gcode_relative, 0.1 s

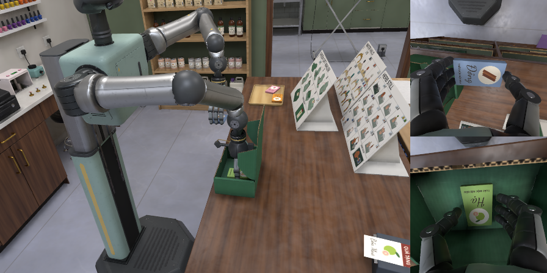R 520 5 29, 1 0 -100, 1 100 0, 64, tips 0 -42 145, 23 40 146, 0 40 147, -23 39 146. L 400 211 155, 0 -17 -99, 0 99 -17, 89, tips 0 55 145, 23 -52 147, 0 -52 146, -23 -52 146. Base. Camera 692 -980 819, -25 81 -53, 97 24 -8

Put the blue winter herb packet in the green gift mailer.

T1 G91 G1 X-4.5 Y-3.1 Z19.3 A0.0 B0.0 C0.0 S64.7
T2 G91 G1 X0.0 Y0.0 Z0.0 A0.0 B0.0 C0.0 S74.6
